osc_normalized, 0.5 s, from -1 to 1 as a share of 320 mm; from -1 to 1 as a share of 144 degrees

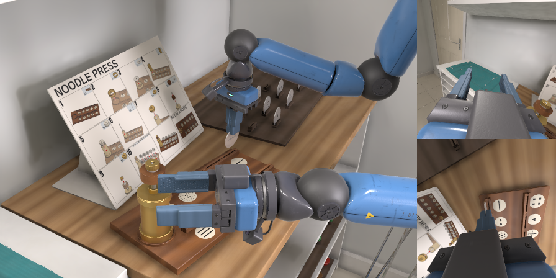R 503 -186 104, 5 -9 -99, -87 48 -9, 1. L 533 337 268, 97 25 0, 25 -97 0, 64. Base. Camera 384 842 670, 15 -85 -50, -98 -18 1

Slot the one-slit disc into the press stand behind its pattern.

[0.007, 0.027, -0.023, 0.000, -0.002, -0.005, 1.00, 0.000, 0.000, 0.000, 0.000, 0.000, 0.000, -0.35, 0.000, 0.000, 0.000]
